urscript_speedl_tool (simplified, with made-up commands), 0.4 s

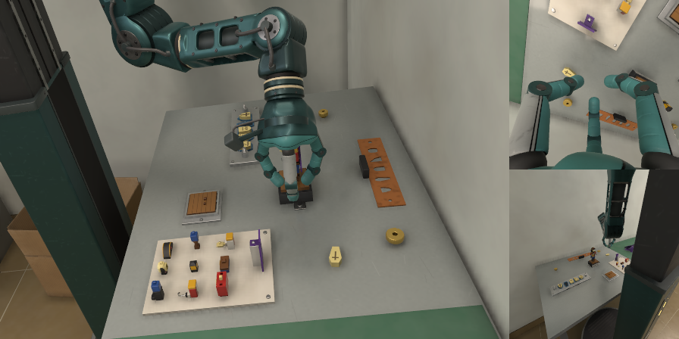R 4 480 621, 0 100 1, 5 -1 100, 35, tips 0 -26 152, 22 13 152, -22 13 153. Base. Camera 622, -7 58 81, 99 12 0

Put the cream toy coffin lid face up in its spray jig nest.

speedl(in_tool([-0.109, -0.105, 0.167, 0.01, 0.01, 0.26]), a=5)
rq_move(195)
set_thumb([0.000, 0.000, 0.000])
set_index([0.000, 0.000, 0.000])
set_middle([0.000, 0.000, 0.000])
set_base([0.000, 0.000, 0.000])
